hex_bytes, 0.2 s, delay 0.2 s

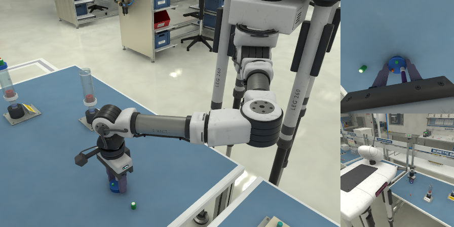R -150 626 562, 0 100 0, -68 0 73, 45. Base. Camera 642, 0 56 83, 100 -1 0

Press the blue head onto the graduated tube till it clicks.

7C788A6917FD80162FB86800800800
